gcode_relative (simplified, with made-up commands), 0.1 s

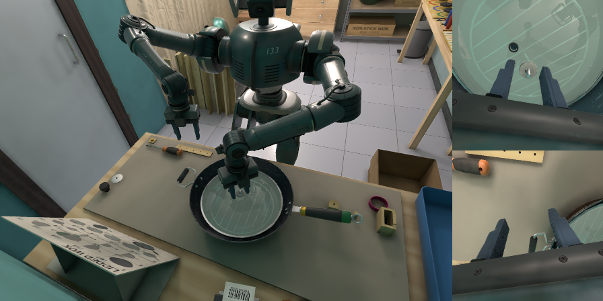R 411 -165 185, 0 0 -100, -33 94 0, 60. L 529 76 104, 0 0 -100, -71 70 0, 38. Base. Camera 951 280 748, -63 -35 -69, -39 91 -10

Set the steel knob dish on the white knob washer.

T1 G91 G1 X4.2 Y-8.1 Z-2.6 A0.0 B0.0 C-1.8 S59.5
T2 G91 G1 X-0.1 Y0.2 Z4.4 A0.0 B0.0 C0.0 S37.9
